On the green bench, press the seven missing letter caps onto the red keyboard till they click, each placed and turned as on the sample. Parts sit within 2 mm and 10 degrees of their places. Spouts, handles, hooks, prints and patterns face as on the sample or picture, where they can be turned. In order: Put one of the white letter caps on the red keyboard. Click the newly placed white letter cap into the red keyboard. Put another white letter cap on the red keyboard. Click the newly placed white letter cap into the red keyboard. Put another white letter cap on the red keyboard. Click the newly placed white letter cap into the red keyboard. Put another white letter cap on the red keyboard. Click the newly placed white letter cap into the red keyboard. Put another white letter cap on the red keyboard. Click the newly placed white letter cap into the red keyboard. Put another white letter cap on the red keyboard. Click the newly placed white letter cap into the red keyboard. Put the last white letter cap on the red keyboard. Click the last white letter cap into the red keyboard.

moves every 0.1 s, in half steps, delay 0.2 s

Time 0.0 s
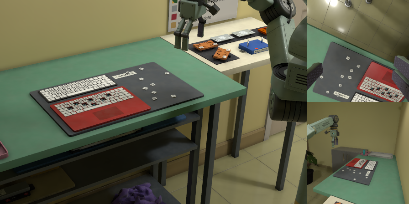C529 R535655631500600500448500415120e609635662

hold
B505501500
B517503499
B533505497
B545508496
B550509496
B549508496
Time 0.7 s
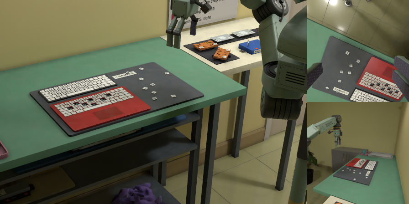C529 R527655636500600500448500415120e603635665

B542507496
B530505497
B512502499
hold
hold
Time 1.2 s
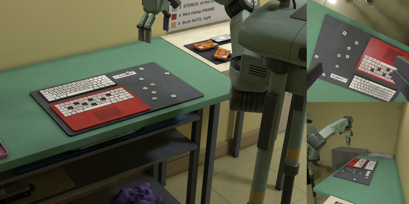C529 R506655646501600499446500416120e582636675

hold
hold
hold
hold
R499502506500502500460
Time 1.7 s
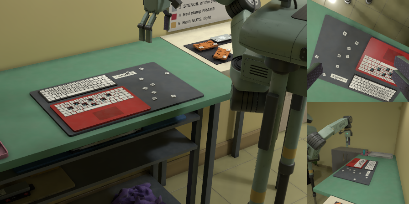C529 R507655645500600500446500416120e582636675

R499506513500504500460
R500516526500506500460
R500530538500510500460
R499548547500514500460
R498566553500514500460
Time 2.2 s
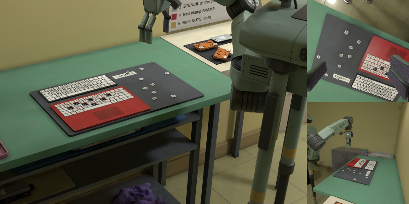C529 R507657650500600500443500418106e583637676

R498582556502514501460e528542520
R498596556502516501460e531546519
R499606554500516500460e529552518
R499614554500514500460e527554517
R498608548502512501468e530526505
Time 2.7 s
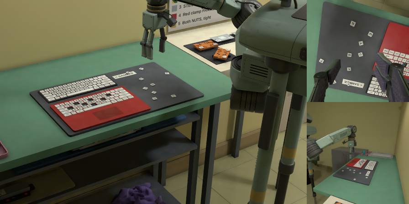C529 R507679664500600500432500427060e589647681

R501600540502512501500e525518501
R501572529500508500500e514520504
R498546518499504502500
R499526509
R501514503
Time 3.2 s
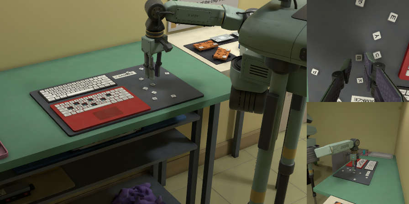C529 R506705675501600499425500434024e595657683

hold
hold
hold
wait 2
R499504497
R500510496
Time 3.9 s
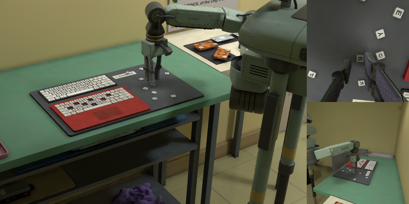C529 R506707676500600500425500434024e596659684

R499512494501502498500
R498510496
R498508496
R500510496
R499510497
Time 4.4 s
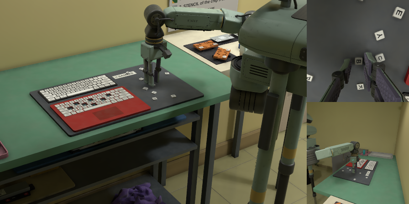C529 R506710675501600500424501435024e595659684

R500508500
R500506500
R502504501
R500500500
hold
hold
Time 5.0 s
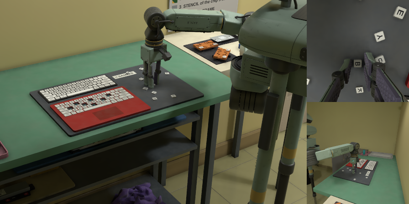C529 R506712674500600500424500435024e595660684

hold
hold
hold
R502500501500500500487
hold
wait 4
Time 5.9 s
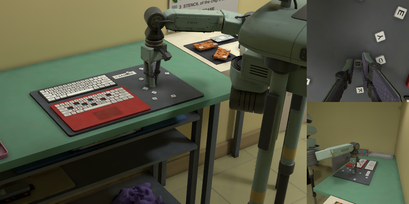C529 R506712674500600500424500435015e595660684

R500500500500500500495
hold
hold
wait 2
R501484498
R499468497
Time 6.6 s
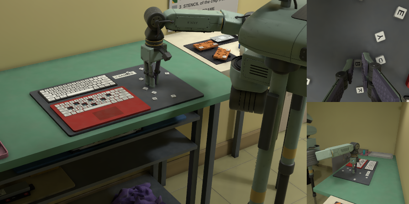C529 R506712674500600500424500435014e595660684

R493462493500508500500
R482466484499518502500
R464474471500534500500
R448480455500548500500
R433486444500562500500
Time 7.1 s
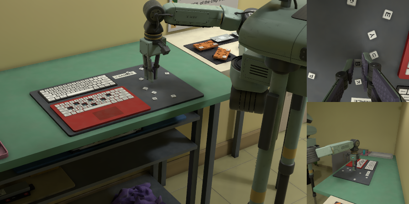C529 R504704672500600500420500440014e593656683

R426494437501570503500e418484496
R425498434501574503500e413496495
R424500433499576502500e407506494
R424498433499576502500e408500485
R424500436499572502500e411502480
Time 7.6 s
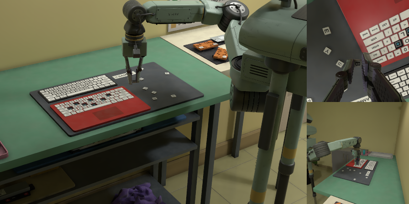C529 R487701657500600501400500494014e573649682

R423504435501574503500e409506476
R426510437501572503500e416500471
R435512443499566502500e429494467
R444514451499558502500e435516476
R460518466499540502500e452526486
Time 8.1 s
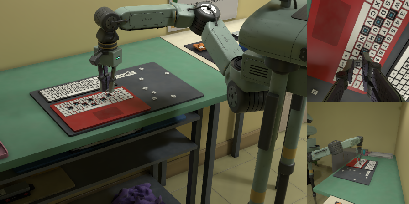C529 R465702639500600500420500561014e547650675

R477522481499524502500e475514491
R489518491e490506496
R497510498502502501500e497504501
R500506500
R502504501500500500500
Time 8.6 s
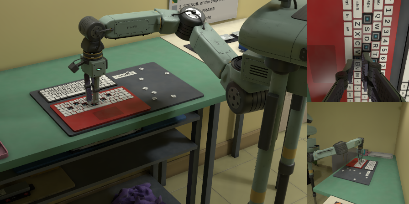C529 R456707631500600500445500583014e536653671

hold
R500500500
hold
R500502500
R501506498
R501508498
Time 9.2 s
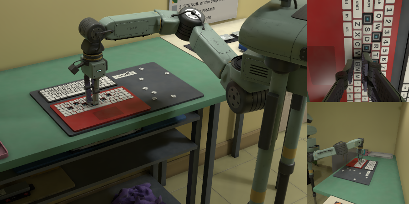C529 R456708631500600500445500584014e536653671

R500508500
R500506500
R500506500
R500506500
R500500500
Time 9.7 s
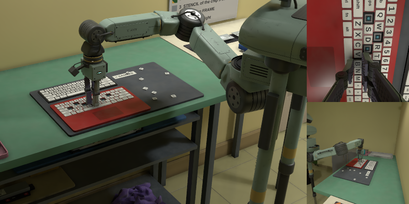C529 R456709630500600500445500583014e536654672

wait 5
R500500500500500500510
R500500500500500500506
hold
hold
hold
hold
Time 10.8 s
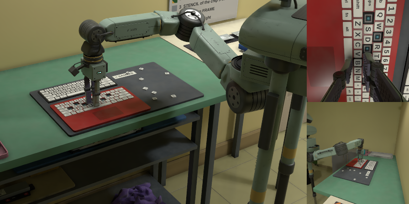C529 R456709631500600500445500584020e536654672

R500498500
R498494499500500500479
hold
hold
hold
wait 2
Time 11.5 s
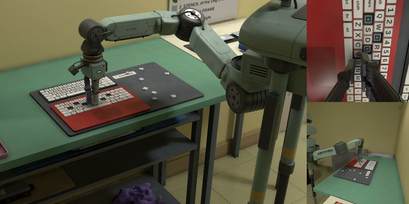C529 R456709630500600500445500584005e536654671

hold
R500506500
R500512500
R500520500
R500522500
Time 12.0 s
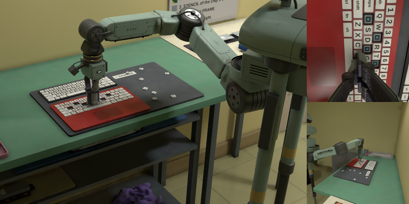C529 R456709630500600500445500584000e536654671

R500524500
hold
hold
R500500500
R503476499
R514464504
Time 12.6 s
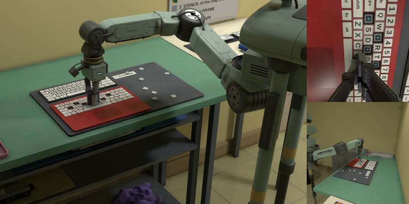C529 R456710630499600501445499583000e536654672

R530464509500502500524
R555476518500506500500
R578484525500510500500
R600488532500510500500
R614494536499512497500
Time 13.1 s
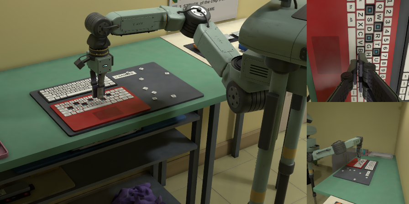C529 R462703632500600500447500585004e543651674

R620502538499512497500
R617508535499512497500
R606514534499512497500
R589518527499508497500
R566522520498506499500
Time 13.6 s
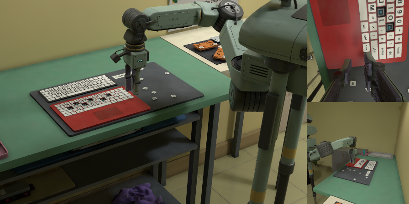C529 R493702642499600500456499590024e574650682

R539522513
R517520506501502498500
R503514502
R500508500
hold
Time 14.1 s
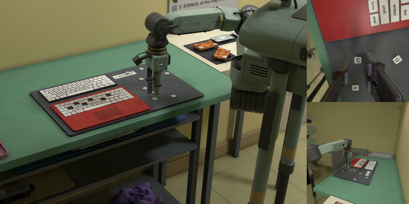C529 R508708647499600500461500592024e591654683

hold
hold
R500508500
R500518500
R500516500
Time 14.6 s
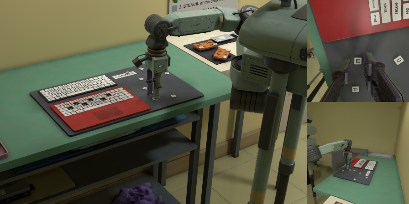C529 R508709647500600500461500592024e590654683

R500510500
hold
R500502500
R500502500500500500487
hold
hold
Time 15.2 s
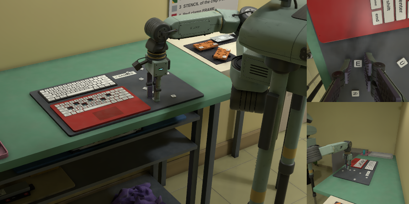C529 R508712647500600500461500592024e590655683

hold
hold
hold
R500500500500500500495
hold
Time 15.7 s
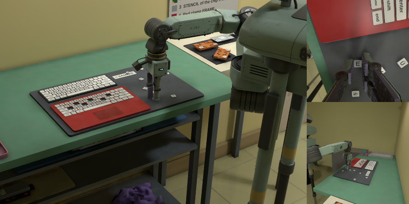C529 R508712647500600500461500592014e590656683

hold
hold
R500484500
R498466499500502500500
R488462497500508500500
R469466493500516500500
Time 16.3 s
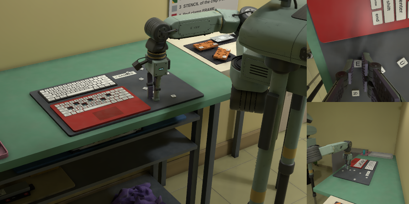C529 R508710647500600500461500592014e590655683

R442474487500532500500e440472493
R417478481500548500500e408492499
R396486478500562500500e389494492
R384494475499568502500e379504486
R377498470501572503500e378502476
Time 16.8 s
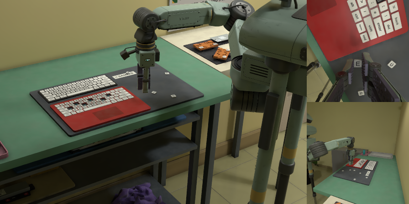C529 R496702644500600500485500599014e577650682

R376502472501572503500
R376504472501574503500e386506459
R378506473501572503500e388520456
R390516476501564503500e405514452
R408518480501554503500e425508453
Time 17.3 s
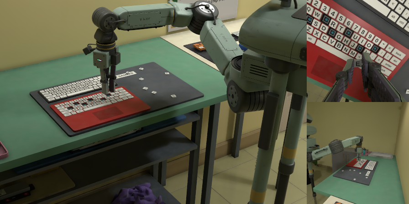C529 R463701636501600499550500586014e544649674

R436520486501540503500
R460522492502524501500
R482518498502512501500
R494514499
hold
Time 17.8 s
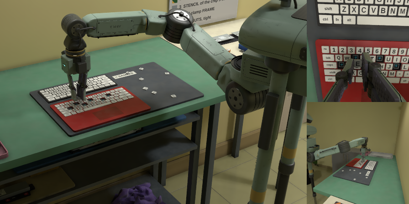C529 R441706631501600500583499556014e525653663

hold
hold
R502504501
R500508500
R500508500
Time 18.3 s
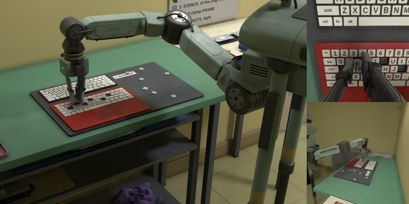C529 R440708631500600500584500555014e524653663

R500506500
hold
R500502500499500502510
R501500498499500502506
R500500500500500500500
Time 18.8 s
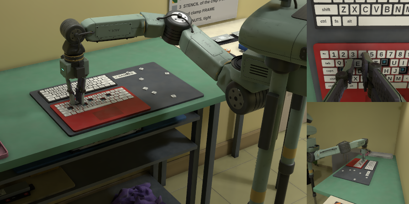C529 R440709631500600500584500555014e525654663

hold
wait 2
R500498500
R500494500500500500479
hold
hold
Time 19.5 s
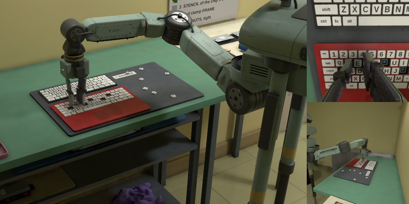C529 R440709631500600500584500555020e525654663

hold
hold
hold
hold
R500506500
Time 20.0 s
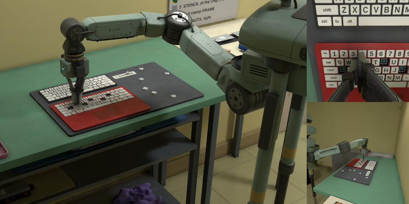C529 R440709631500600500584500555000e525654663

R500512500
R500518500
R500522500
R500524500
R500524500
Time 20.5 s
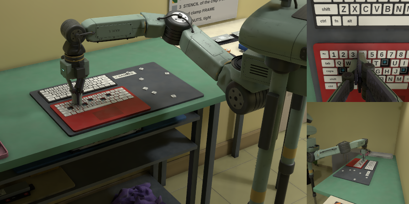C529 R440710631500600500584500555000e525654664

hold
hold
R500496500
R501472503
R507456511500498500500
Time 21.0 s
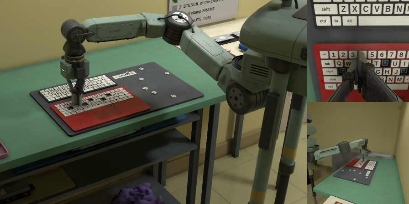C529 R440710631500600500584500555000e525655664

R518460523500494500524
R532474546500488500500
R547482567500484500500
R560486585500480500500
R569492597500478500500
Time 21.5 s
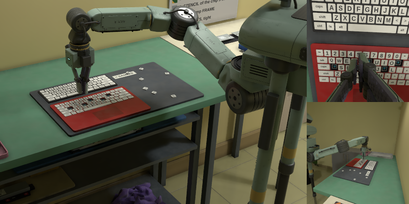C529 R446702639500600500580500560005e530651666

R571498601501478498500
R571500598501476498500
R569500597499476497500
R570500600498476499500
R570502600500478500500
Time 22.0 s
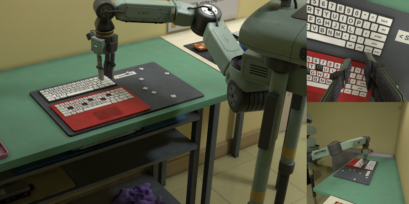C529 R465700665499600500565500576024e551651678

R571502598501478498500e566520520
R569504597501476498500
R569512597501476498500
R563518589500480500500
R552522575500482500500
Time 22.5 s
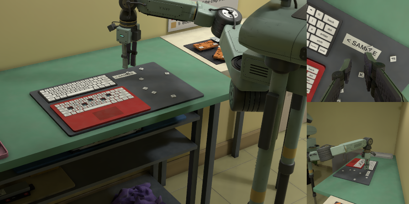C529 R484701693500600500547500588024e571656684

R537524554503486499500
R522526533
R509524515501498498500
R502518504
hold
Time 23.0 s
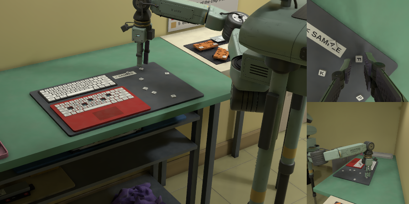C529 R495707708500600500536500593024e581661686

R501502498
hold
hold
R499508502
R496516502500498500500
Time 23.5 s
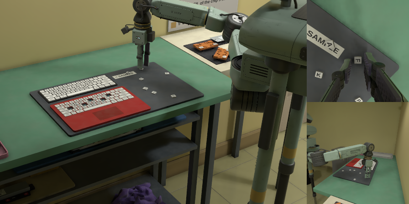C529 R495709708500600500536500593024e581662686

R497516501
R500512500
hold
hold
R500502500500500500487
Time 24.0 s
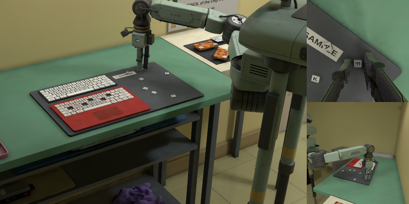C529 R495712708500600500535500594024e581663686

hold
hold
hold
hold
hold
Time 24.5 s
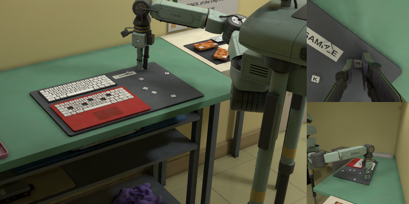C529 R495712708500600500535500594015e581664686

R500500500500500500495
hold
hold
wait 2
R500482500
R498464499
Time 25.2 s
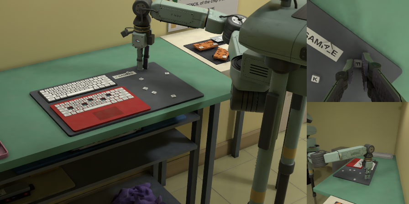C529 R495712708500600500535500594014e581664686

R493458489500496500500
R484462476500492500500
R472470454500484500500
R460478432500476500500
R449486416500470500500
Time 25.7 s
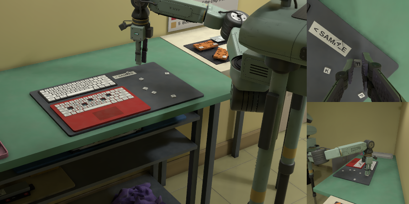C529 R492703705500600500531500595014e579660685

R441492402500466500500
R439496401500466500500
R439498401500466500500
R439500401497464501500
R439500401497464501500
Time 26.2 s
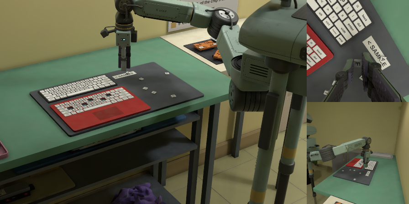C529 R477700680500600501501499600014e567657684

R440500399500466500500
R439502398500466500500
R441506402499466502500
R441510402499464502500
R445514411499468502500
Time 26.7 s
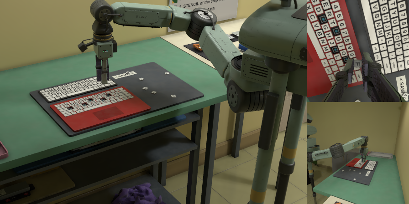C529 R460700652501600500467500595014e547656678

R453518424500474500500
R469522448500482500500e457518478
R481522469499488502500
R491518487
R498516496
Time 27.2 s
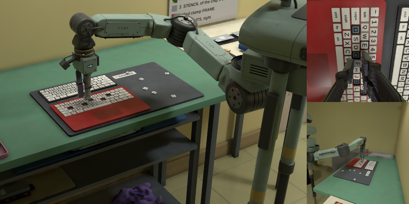C529 R448705632501600500445500584014e530658669

hold
hold
hold
R500504500
R500508500
R500508500
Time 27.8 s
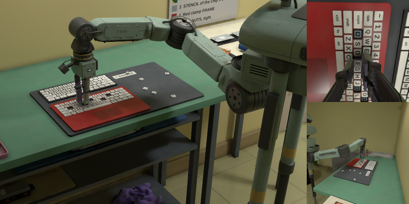C529 R448708631500600500444500583014e529661669

R500506500
hold
R500502500500500500510
R500500500500500500506
hold
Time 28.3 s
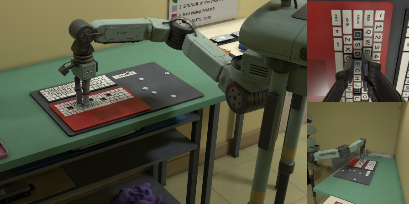C529 R448709631500600500444500583014e529661669

hold
hold
hold
R500496500
R498494499500500500479
hold
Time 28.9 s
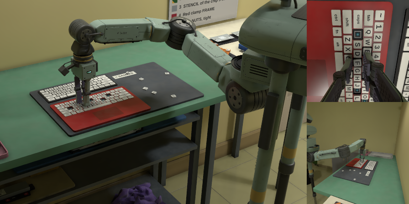C529 R448709631500600500444500583020e529661669

hold
hold
hold
hold
hold
